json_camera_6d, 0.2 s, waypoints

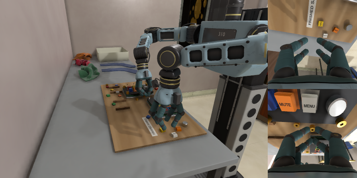R 64 27 843, 12 99 5, 95 -13 30, 10, tips 19 -13 130, 19 13 131, -19 7 130, -19 -5 130. L 107 112 528, 0 92 39, 91 -16 39, 22, tips 19 19 131, 19 -19 131, -19 -19 131, -19 19 131. Base. Camera 403, 0 -92 -39
{"right": {"position": [0.064, 0.027, 0.843], "rotation": [-0.305, -0.012, 0.952, 0.945, -0.129, 0.301], "gripper": 0.010, "thumb": [0.019, -0.013, 0.130], "index": [0.019, 0.013, 0.131], "middle": [-0.019, 0.007, 0.130], "ring": [-0.019, -0.005, 0.130]}, "left": {"position": [0.107, 0.112, 0.528], "rotation": [-0.419, -0.357, 0.835, 0.908, -0.161, 0.387], "gripper": 0.022, "thumb": [0.019, 0.019, 0.131], "index": [0.019, -0.019, 0.131], "middle": [-0.019, -0.019, 0.131], "ring": [-0.019, 0.019, 0.131]}, "base": [0.000, 0.000, 0.000]}

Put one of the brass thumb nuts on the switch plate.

{"right": {"position": [0.069, 0.013, 0.840], "rotation": [-0.671, 0.080, 0.737, 0.694, -0.284, 0.662], "gripper": 0.000, "thumb": [0.019, -0.005, 0.128], "index": [0.019, -0.001, 0.125], "middle": [-0.019, -0.005, 0.125], "ring": [-0.019, 0.006, 0.124]}, "left": {"position": [0.107, 0.113, 0.528], "rotation": [-0.419, -0.357, 0.835, 0.908, -0.162, 0.386], "gripper": 0.021, "thumb": [0.019, 0.019, 0.131], "index": [0.019, -0.019, 0.131], "middle": [-0.019, -0.019, 0.131], "ring": [-0.019, 0.018, 0.131]}, "base": [0.000, 0.000, 0.000]}
